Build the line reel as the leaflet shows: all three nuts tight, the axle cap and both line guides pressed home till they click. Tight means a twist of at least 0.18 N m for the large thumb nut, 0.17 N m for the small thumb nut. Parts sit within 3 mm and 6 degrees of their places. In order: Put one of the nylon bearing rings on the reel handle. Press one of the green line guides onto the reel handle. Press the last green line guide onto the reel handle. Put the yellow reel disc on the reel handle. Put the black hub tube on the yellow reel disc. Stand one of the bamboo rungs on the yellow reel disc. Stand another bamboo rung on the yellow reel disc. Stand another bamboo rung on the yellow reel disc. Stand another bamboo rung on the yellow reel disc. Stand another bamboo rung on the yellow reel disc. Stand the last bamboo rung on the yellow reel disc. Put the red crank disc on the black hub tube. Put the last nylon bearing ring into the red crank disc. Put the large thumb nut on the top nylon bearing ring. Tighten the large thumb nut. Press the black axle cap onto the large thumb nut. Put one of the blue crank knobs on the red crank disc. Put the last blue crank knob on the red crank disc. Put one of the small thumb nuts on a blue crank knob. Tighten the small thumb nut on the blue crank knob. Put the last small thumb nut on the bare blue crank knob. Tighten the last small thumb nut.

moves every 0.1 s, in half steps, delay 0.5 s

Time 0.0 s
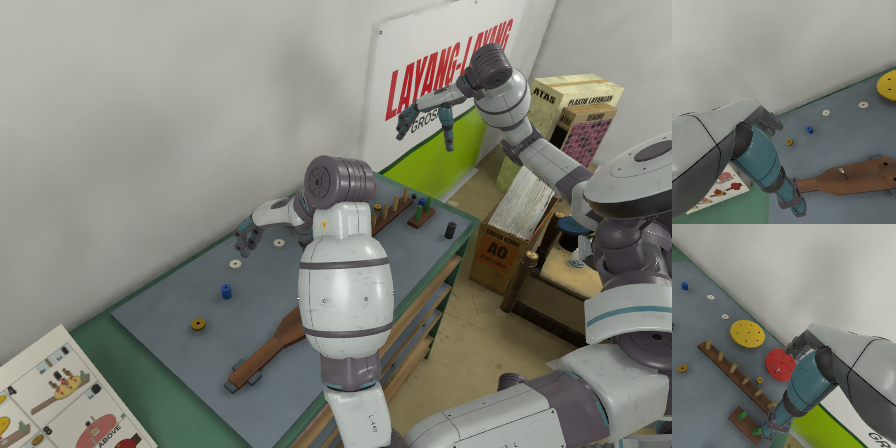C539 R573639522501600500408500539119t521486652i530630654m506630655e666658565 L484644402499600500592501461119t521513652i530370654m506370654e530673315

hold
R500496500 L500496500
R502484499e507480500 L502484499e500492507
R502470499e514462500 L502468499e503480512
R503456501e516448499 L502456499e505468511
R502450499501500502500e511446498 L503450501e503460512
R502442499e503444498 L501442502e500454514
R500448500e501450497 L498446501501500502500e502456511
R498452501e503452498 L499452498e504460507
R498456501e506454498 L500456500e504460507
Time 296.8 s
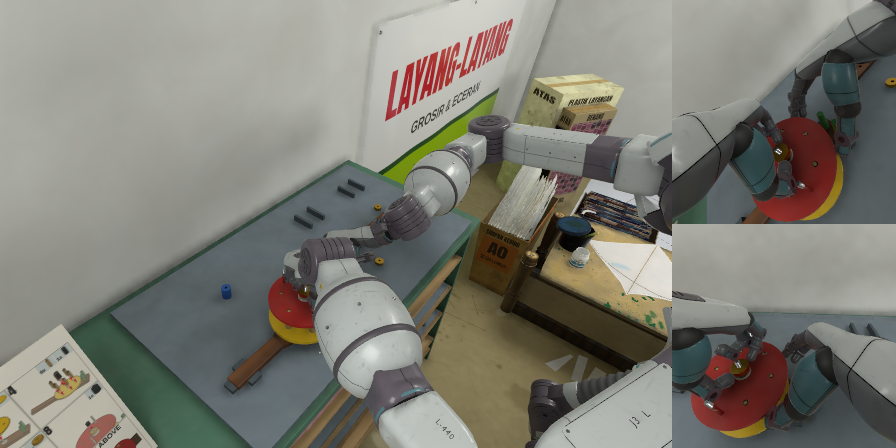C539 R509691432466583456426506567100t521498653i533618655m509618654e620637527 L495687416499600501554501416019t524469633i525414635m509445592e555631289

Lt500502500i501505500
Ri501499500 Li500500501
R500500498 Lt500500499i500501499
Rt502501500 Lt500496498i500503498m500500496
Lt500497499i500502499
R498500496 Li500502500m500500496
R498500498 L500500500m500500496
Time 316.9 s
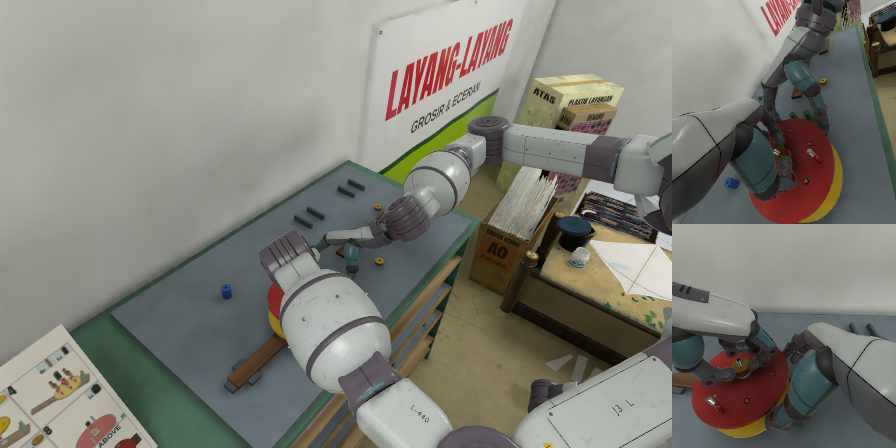C539 R508691432466583456427506568100t521497653i533619654m509616654e619638526 L495687417499600502493501400009t527464632i529423634m509445579e551633296

L498500500500516498500
L498500500498512500500
hold
hold
L498500500500510500500
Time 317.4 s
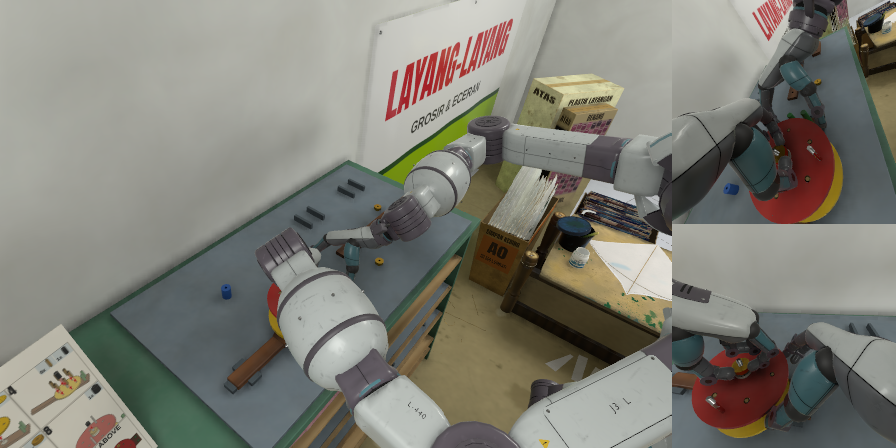C539 R508691432466583456427506568100t521497653i533619654m509616654e619638526 L495687417499600501486501401009t527464633i529423634m509445579e551634298

L498500500500518500500
L498502500500522498500
L498502500498520498500e491496523
L498500500498514500500
hold
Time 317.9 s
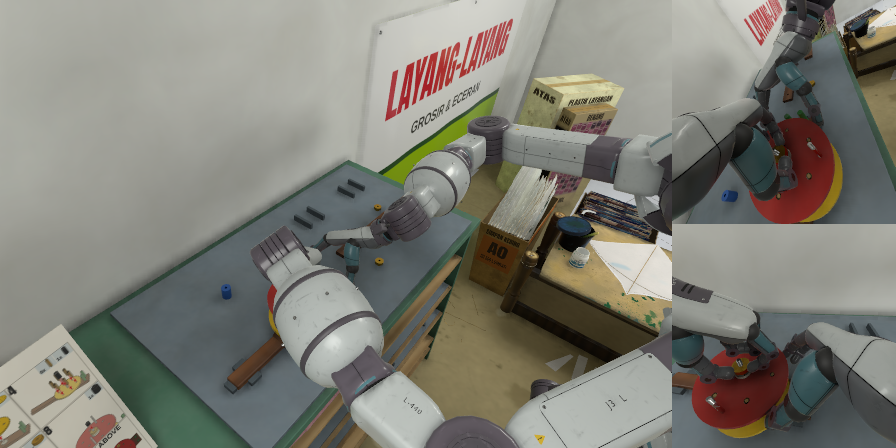C539 R508691432466583456427506568100t521497653i533619654m509616654e619638526 L495687417499600501479501402009t528464633i529423634m509445579e550634300

hold
hold
L498500500500508500500
L498500500500516500500
L498500500498520498500
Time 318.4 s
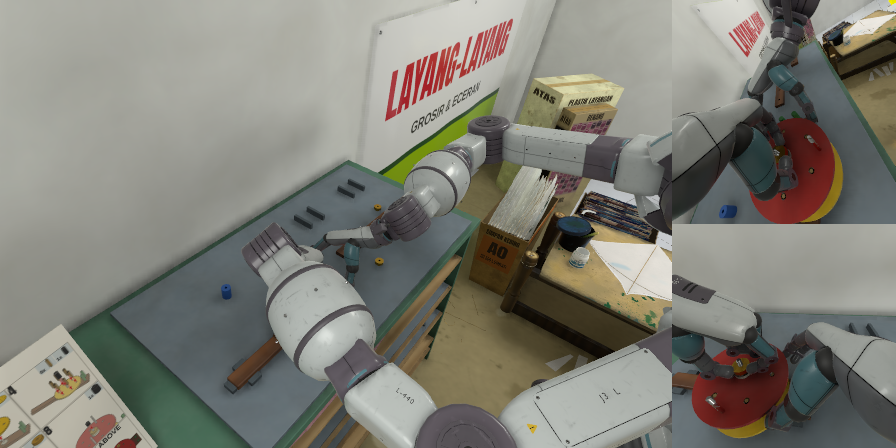C539 R508691432466583456427506568100t521497653i533619654m509616654e619637526 L495687417499600501465501406009t528464633i529423634m509445579e549634303

Ri501498500m500503500 L496500502498520498500t499482493i501514495m500499500
Ri501496501 Li500510498
Ri501494501 Lt500487496i500508499
Ri502492502 L500502502498500500500t500486495i501510497
Ri502490502 Lt500485494i502511496
Ri502489502 Lt500484492i502512494
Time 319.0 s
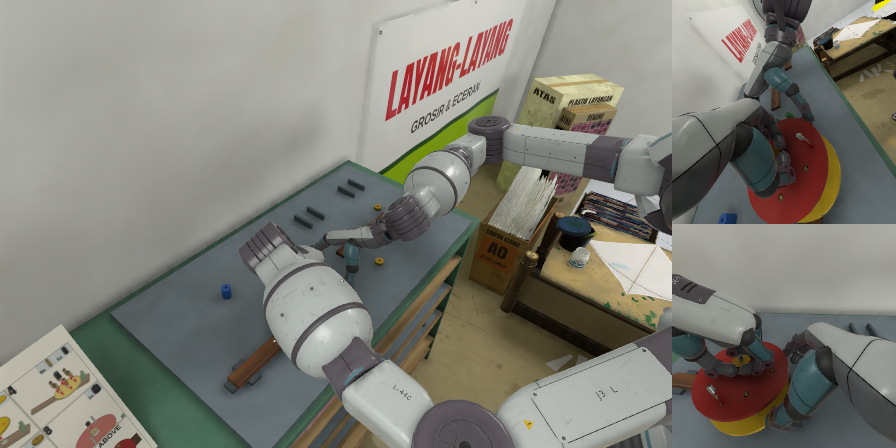C539 R508691432466583456427506568101t521497653i533622654m509616654e619638526 L495687417499600501457501410000t527455629i530433629m509445579e548635306

Ri503488502 Lt497503503i498491504m500501510
Ri503488502 Lt498507503i498487504
Ri503487502 Lt498511503i498484504
R501498494i502487502 Lt498515502i497483502m499499505
Ri502487502 Lt497517500i498487500m499500504
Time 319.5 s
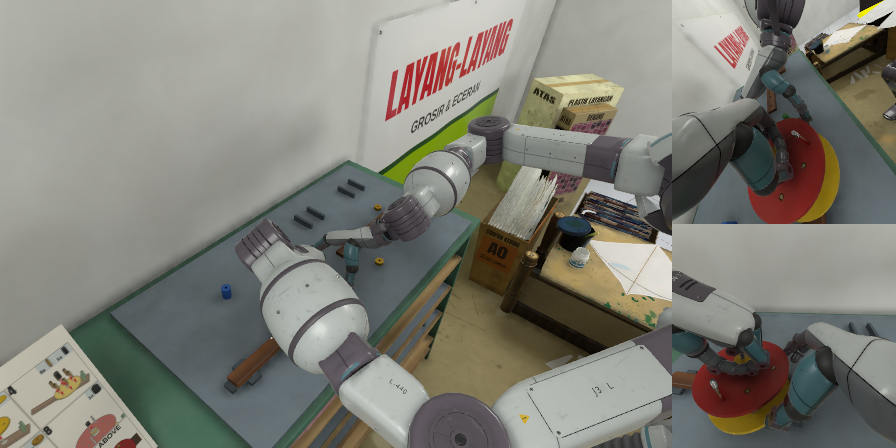C539 R508691432466583456427506568103t521497653i532624654m510619654e619638526 L495686417499600501452501412000t527452631i529437631m509444579e547635308

Lt496517501i498491500m500500505
R499500496 L496504499t496512500m500500506
Ri501495500 Lt499502500m500500503
Rt502502501i501497500 Lt501495499m500500501
R501502496i501498500 Lt501493499m500500499
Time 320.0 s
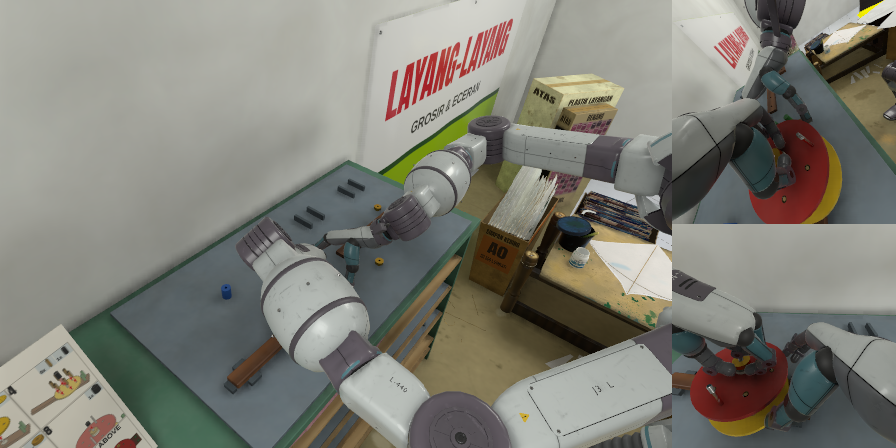C539 R508691432466583456427506569101t521497653i534619654m510619654e620638526 L496686418499600501452501412008t527462633i527421636m509445588e547635308

Rt503502501i501499500 Lm500500499
R499500496t503502500i500499500
Ri501500500
R500500498t503502500i500501500
hold
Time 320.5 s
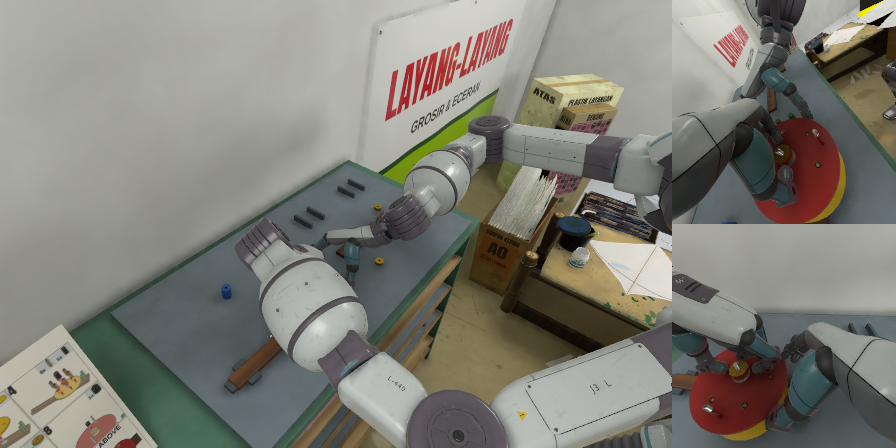C539 R508691432466583456427506568099t520496653i534613655m510619654e620637527 L495687418500600501452500412027t523476634i525413636m508445594e547635308

Ri500501500
Ri500501500
Ri500501500
R498500498i500501500 L500500498500494500500
Ri500501500 L500500498500488500500
Ri500501500 L500500498500478500500
L500500500500470500500
Rt503502501i500501500 L500502500500464500500e512492464
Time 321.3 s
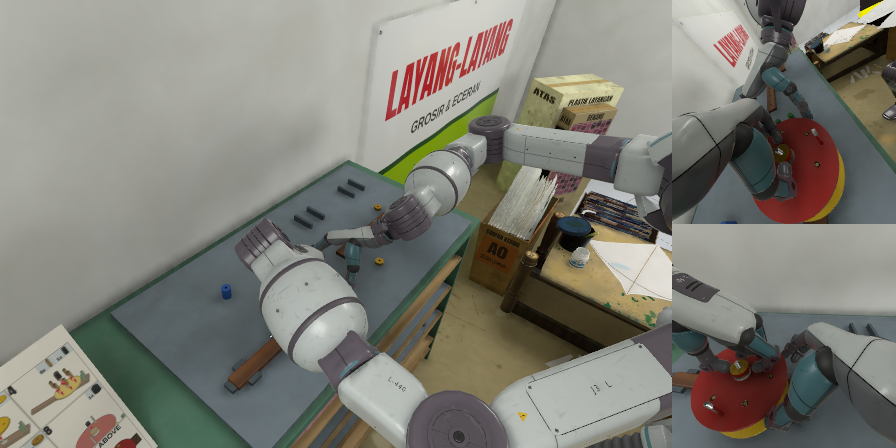C539 R509691432466583456426506568100t521498653i534617655m510619654e620638527 L495687417500600501452500412022t524472633i525413636m508445593e547635308

L500502498502464502500
L500500498502464502500
L500500498500462500500
R498502498 L500500498500462500500
L498500498502462500500e510486470
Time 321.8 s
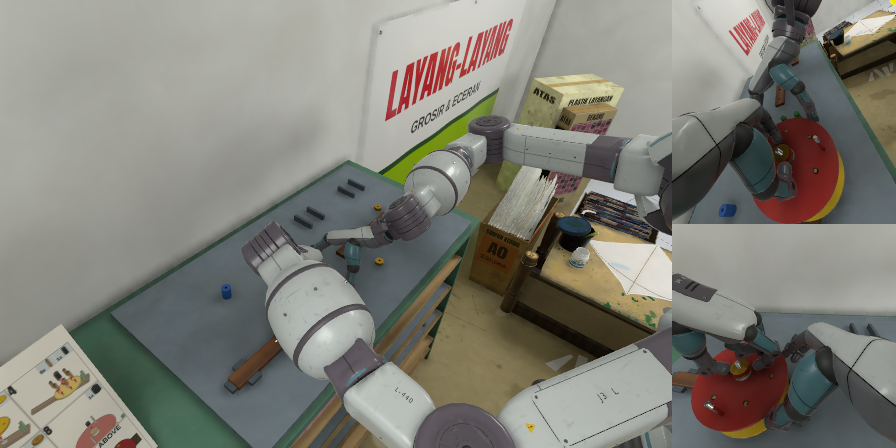C539 R509691432466583456426506567100t521498653i534618655m510619654e620638527 L495687417500600500469500405022t524472633i525413636m508445593e548635304

L498500498502462502500
Ri500499500 L498500498500462502500
L500502498500462500500
R498500500 L500500498502464500500
Rt503501500 L500500498500464502500
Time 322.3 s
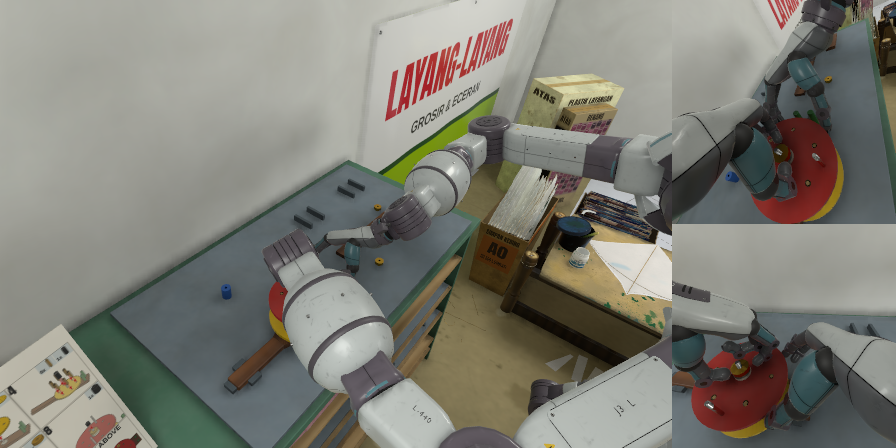C539 R509691432466583456426506567101t521498653i534619655m510619654e620638527 L495687417500600500504500400022t524472633i525413636m508445593e551633296

L500500498500466502500
L500500500500474502500
L500500500500484500500
L500500500500492500500
Rt504502500
